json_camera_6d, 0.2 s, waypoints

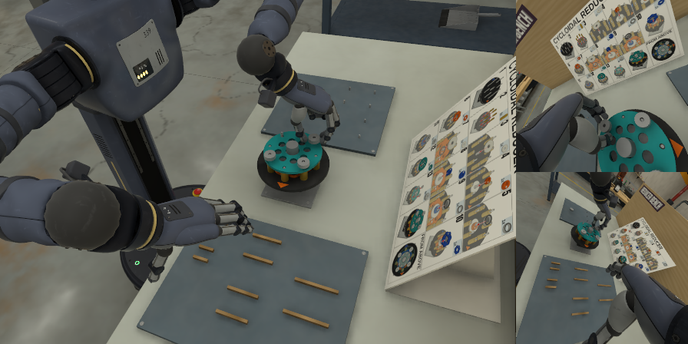R -92 115 610, 10 68 73, 77 -51 37, 96, tips 15 -26 115, 21 119 115, 4 121 117, -12 121 113, -28 117 92. L 120 -76 866, 10 68 72, -99 5 9, 26, tips 15 -27 124, 24 -67 126, 6 -68 125, -10 -40 66, -21 -39 59. Base. Camera 707, -9 -68 -73
{"right": {"position": [-0.092, 0.115, 0.610], "rotation": [-0.626, -0.528, 0.573, 0.774, -0.512, 0.373], "gripper": 0.096, "thumb": [0.015, -0.026, 0.115], "index": [0.021, 0.119, 0.115], "middle": [0.004, 0.121, 0.117], "ring": [-0.012, 0.121, 0.113], "little": [-0.028, 0.117, 0.092]}, "left": {"position": [0.120, -0.076, 0.866], "rotation": [-0.025, 0.729, -0.684, -0.995, 0.049, 0.088], "gripper": 0.026, "thumb": [0.015, -0.027, 0.124], "index": [0.024, -0.067, 0.126], "middle": [0.006, -0.068, 0.125], "ring": [-0.010, -0.040, 0.066], "little": [-0.021, -0.039, 0.059]}, "base": [0.000, 0.000, 0.000]}

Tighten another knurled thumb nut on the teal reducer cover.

{"right": {"position": [-0.091, 0.115, 0.610], "rotation": [-0.626, -0.529, 0.573, 0.774, -0.512, 0.373], "gripper": 0.096, "thumb": [0.015, -0.026, 0.115], "index": [0.021, 0.119, 0.115], "middle": [0.004, 0.120, 0.117], "ring": [-0.012, 0.121, 0.113], "little": [-0.028, 0.117, 0.092]}, "left": {"position": [0.119, -0.076, 0.866], "rotation": [0.224, 0.703, -0.675, -0.970, 0.228, -0.084], "gripper": 0.016, "thumb": [0.015, -0.031, 0.124], "index": [0.024, -0.060, 0.126], "middle": [0.006, -0.064, 0.125], "ring": [-0.010, -0.040, 0.066], "little": [-0.021, -0.039, 0.060]}, "base": [0.000, 0.000, 0.000]}
